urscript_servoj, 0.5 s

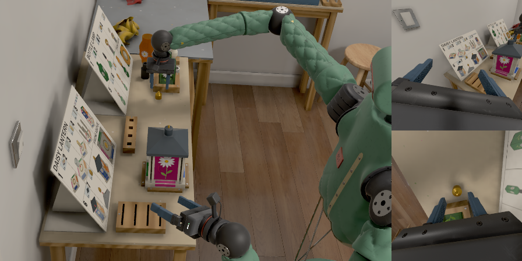R joints 112 75 -117 95 -85 83 -70, 726 -639 822, 0 0 -100, 100 -3 0, 52. L joints 28 29 2 131 -118 67 -29, 716 230 1038, 74 -67 -11, -64 -63 -43, 110. Torso joints 488. Camera 800 1238 2115, -10 -77 -63, -99 6 9
servoj([1.9530, 1.3140, -2.0364, 1.6590, -1.4887, 1.4573, -1.2206]) # right
rq_move(135) # right
servoj([0.4969, 0.5017, 0.0292, 2.2813, -2.0529, 1.1696, -0.5010]) # left
rq_move(0) # left
set_torso([0.488])

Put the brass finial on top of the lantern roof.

servoj([1.9296, 1.3014, -2.0861, 1.6531, -1.4948, 1.3848, -1.2181]) # right
servoj([0.4983, 0.5018, 0.0291, 2.2813, -2.0528, 1.1704, -0.5001]) # left
